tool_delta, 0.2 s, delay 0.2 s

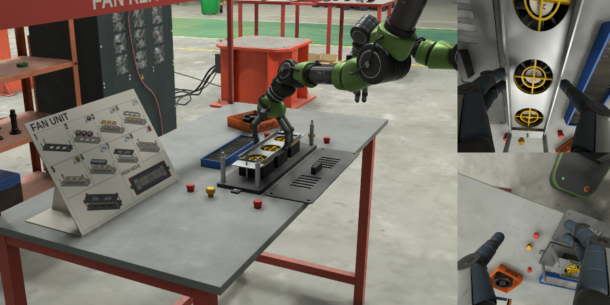R 436 470 1986, 0 100 0, -5 0 -100, 97, tips 0 -58 146, 12 56 147, -12 57 147. L 124 571 1763, 0 100 0, -89 0 47, 85, tips 0 51 145, 12 -51 147, -12 -52 147. Base. Camera 647, 0 32 95, 100 1 0

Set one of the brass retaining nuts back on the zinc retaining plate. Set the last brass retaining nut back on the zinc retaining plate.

R500500500500500500501t500500500i500500500m500500500 L500500472500500500519t500511500i500492500m500491500 B500500500
